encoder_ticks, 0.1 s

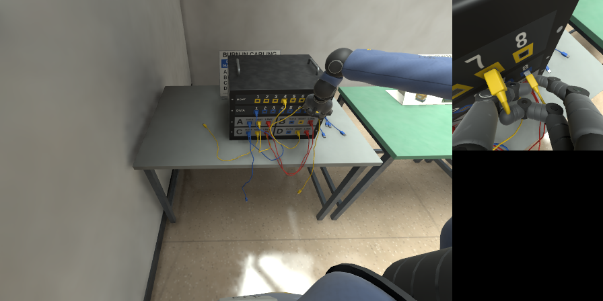R joints 96 69 -103 104 -72 -34 -100, 800 -639 999, 42 -38 -82, -74 -67 -7, 0, tips 0 -3 168, 15 22 176, -15 -25 119. Torso joints 757. Base. Head -14 46. Camera 134 -28 1574, 67 -16 -73, -24 -97 0
3135,2835,872,3228,1227,1660,912,0,0,-3,168,15,22,176,-15,-25,119,757,0,0,2048,1892,2574

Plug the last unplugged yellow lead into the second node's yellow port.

3126,2848,866,3248,1265,1611,884,0,0,2,164,15,6,170,-15,-25,119,758,0,0,2048,1893,2573
